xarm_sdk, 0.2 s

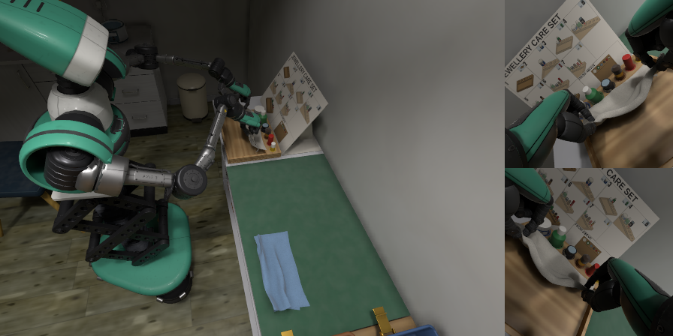R 572 89 100, 2 1 -100, 99 13 2, 0, tips 16 39 123, 16 55 124, 7 45 63, -10 43 56, -22 42 51. L 576 263 101, 3 0 -100, -99 17 -3, 0, tips 14 -38 124, 17 -52 125, 7 -45 63, -11 -43 56, -22 -42 51. Base. Camera 356 -725 863, 18 62 -76, 97 -23 5
right.set_servo_cartesian([571.6, 89.2, 100.3, 179.0, -0.3, 97.3])
right.set_gripper_position(0)
right.move_thumb(15.6, 39.2, 123.2)
right.move_index(16.4, 54.6, 124.1)
right.move_middle(7.0, 44.8, 63.1)
right.move_ring(-10.4, 42.6, 56.3)
right.move_little(-21.9, 41.9, 51.0)
left.set_servo_cartesian([576.5, 262.7, 101.4, -178.5, 0.2, -99.5])
left.set_gripper_position(0)
left.move_thumb(14.2, -38.0, 124.2)
left.move_index(17.2, -52.3, 124.8)
left.move_middle(6.8, -45.5, 62.7)
left.move_ring(-10.6, -42.9, 55.9)
left.move_little(-22.3, -42.2, 50.6)
base.move(0.0, 0.0, 0.0)

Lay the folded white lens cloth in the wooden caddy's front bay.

right.set_servo_cartesian([559.7, 89.5, 89.9, 179.3, -0.2, 97.3])
right.move_thumb(15.8, 48.4, 120.1)
right.move_index(17.6, 46.4, 121.1)
right.move_middle(6.9, 44.8, 62.9)
right.move_ring(-10.5, 42.7, 56.1)
right.move_little(-21.5, 42.0, 50.9)
left.set_servo_cartesian([563.6, 262.6, 90.0, -178.8, 0.1, -99.6])
left.move_thumb(16.2, -50.7, 120.1)
left.move_index(18.3, -42.2, 120.9)
left.move_middle(6.9, -45.5, 62.6)
left.move_ring(-10.7, -43.0, 55.6)
left.move_little(-21.8, -41.7, 50.9)
